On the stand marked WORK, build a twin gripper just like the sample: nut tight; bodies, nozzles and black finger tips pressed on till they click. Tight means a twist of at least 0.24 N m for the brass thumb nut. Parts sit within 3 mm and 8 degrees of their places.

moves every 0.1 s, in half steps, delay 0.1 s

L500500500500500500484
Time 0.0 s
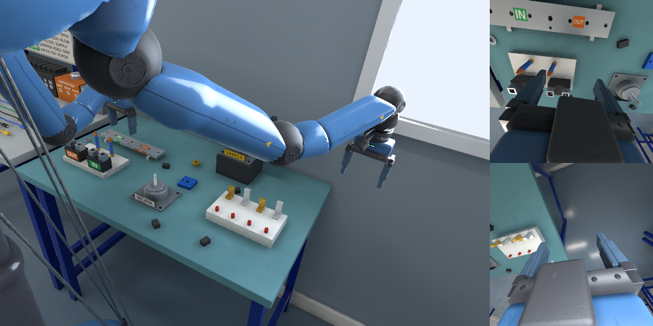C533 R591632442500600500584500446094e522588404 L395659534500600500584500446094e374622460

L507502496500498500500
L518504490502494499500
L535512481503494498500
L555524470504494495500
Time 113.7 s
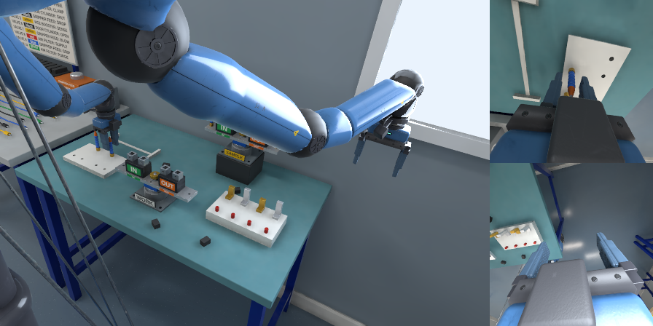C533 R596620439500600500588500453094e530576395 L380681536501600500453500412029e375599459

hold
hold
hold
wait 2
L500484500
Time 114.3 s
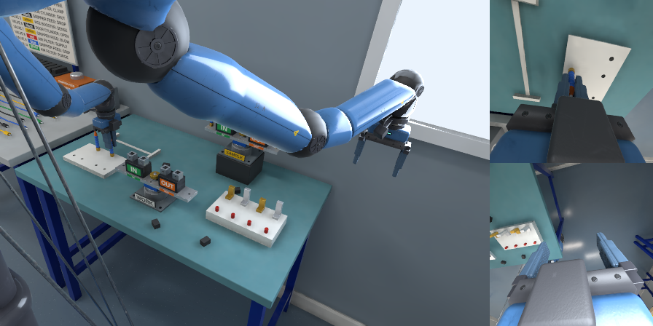C533 R596620439500600500588500453094e530576395 L380681536501600500453500412013e375599459

L500466500
L502452499
L505444497
L529448493
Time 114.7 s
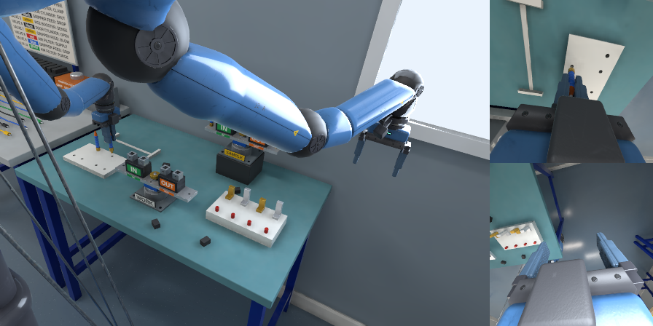C533 R596620439500600500588500453094e530576395 L380673536501600500453501412013e375601457

L558460485502502499500
L589470481502506496500
L609476475503506493500
L610482474504506495500
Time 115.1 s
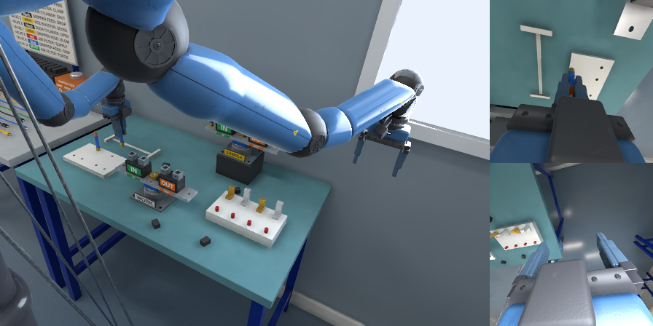C533 R596620439500600500588500453094e530576395 L395665533502600502451503413013e379603453

L601488475504506495500
L574492481501504494500
L552496487
L552496487501502497500
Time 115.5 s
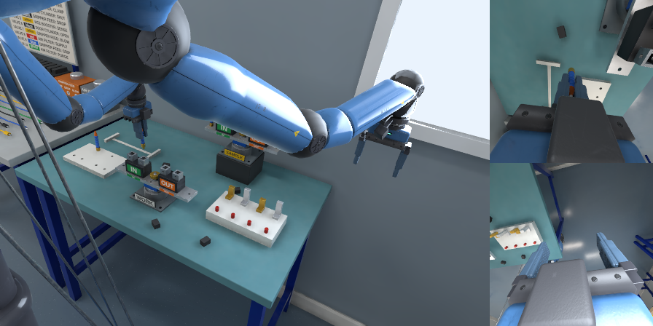C533 R596620438500600500588500453094e530576395 L415662528506600504448506415013e386604450

L564494481502504496500
L585488469502504496500
L604482457502504496500
L606476443
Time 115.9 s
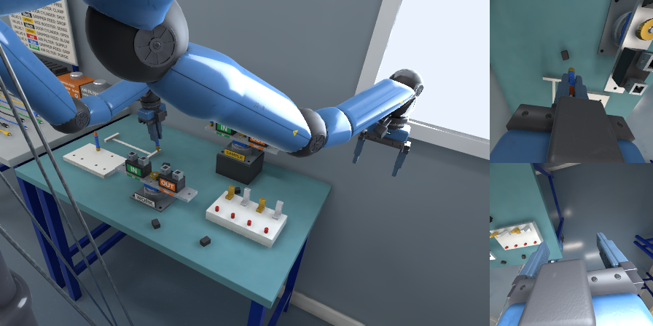C533 R596620439500600500588500453094e530576395 L431661522508600505446508416013e391604448

L598472431
L583468420
L572464413498498501500
L553464418497496502500
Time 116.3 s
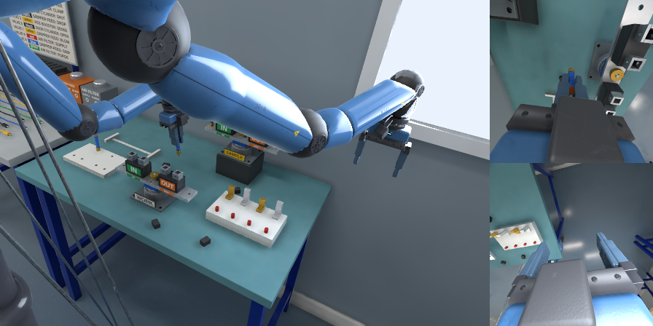C533 R596620439500600500588500453094e530576395 L452654506508599506446509416013e398605441

L534468429495496503500
L520478448
L512484461497498502500
L515482447498496504500
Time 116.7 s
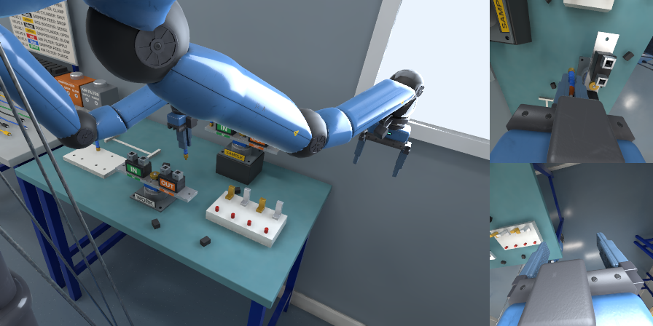C533 R596620438500600500588500453094e530576395 L460648492506600504448507415013e401607435

L519482424496494505500
L523498409494494506500
L525522408494494506500
L520552429495494503500
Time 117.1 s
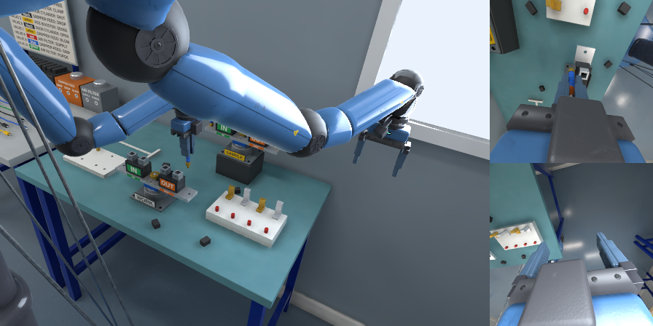C533 R596620439500600500588500453094e530576395 L464647476502600501452502412013e402609429

L513572458
L504564481498500501500
L499542496500500500500
L500522500
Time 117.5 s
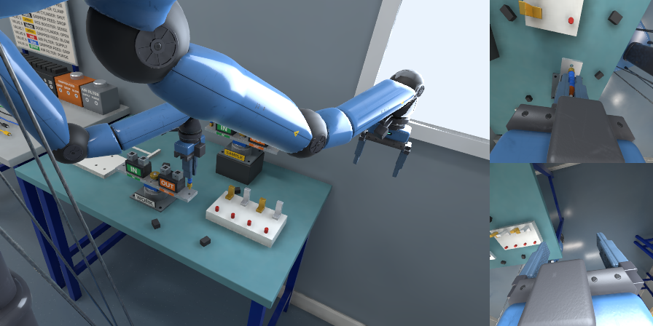C533 R596620438500600500588500453094e530576395 L467660467500600500453500412013e400611424

L500508500
hold
hold
hold
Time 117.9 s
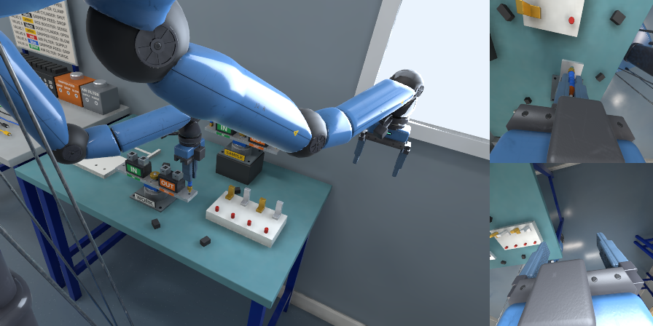C533 R596620439500600500588500453094e530576395 L467662467501600500454500411013e400611424

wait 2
L499504498
L498510497
L496514498
L500514500
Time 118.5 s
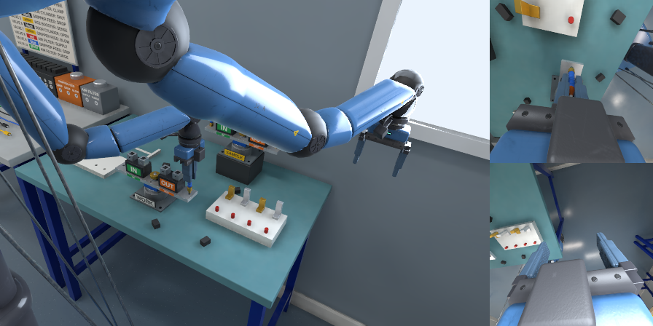C533 R596620439500600500588500453094e530576395 L467663467500600500453500411013e400611423

L500518500
L499522498
L499524498500500500500
L500526500
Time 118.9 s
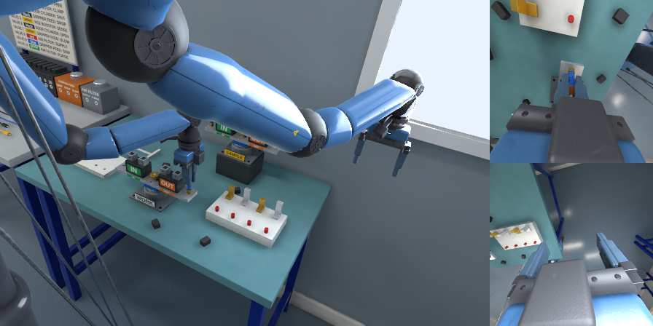C533 R596620438500600500588500453094e530576395 L466666467501600500454500411013e400611423

L500520500
hold
L500512500
L499504498
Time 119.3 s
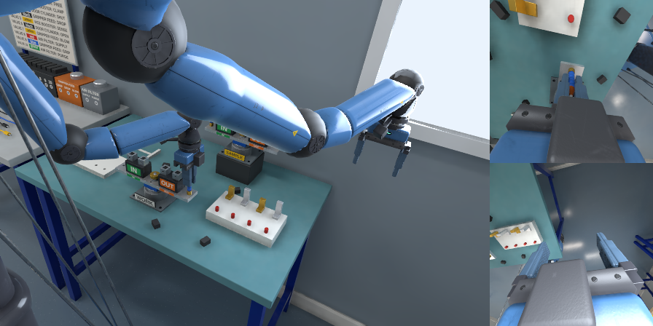C533 R595620438500600500588500453094e530576395 L466667467500600500454501411013e400611423

L499502498
hold
hold
hold
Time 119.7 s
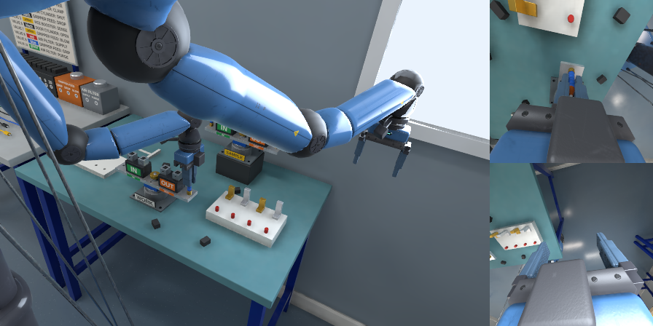C533 R596620439500600500588500453094e530576395 L466667467500600500454500411013e399611423

L500502500500500500512
hold
hold
hold
hold
